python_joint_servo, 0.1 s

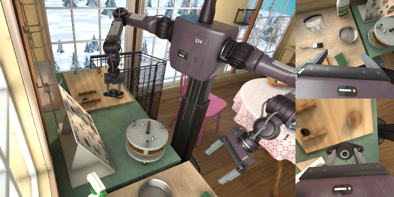R joints 93 81 -114 122 -72 -10 71, 342 -339 122, -1 0 -100, -85 53 1, 54. L joints 132 93 -132 106 -59 13 67, 492 392 259, 44 -36 -83, -64 -77 0, 110. Torso joints 863. Base. Camera 1032 481 836, -64 -51 -57, -67 73 11
right.servo_j([1.615, 1.410, -1.985, 2.125, -1.248, -0.182, 1.246])
right.gripper.move(0.054)
left.servo_j([2.301, 1.621, -2.295, 1.846, -1.036, 0.219, 1.167])
left.gripper.move(0.110)
torso.move(0.863)
base.move(0.000, 0.000, 0.000)

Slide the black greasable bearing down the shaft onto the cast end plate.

right.servo_j([1.678, 1.212, -1.977, 2.143, -1.287, -0.136, 1.191])
right.gripper.move(0.044)
left.servo_j([2.303, 1.625, -2.294, 1.847, -1.039, 0.219, 1.164])
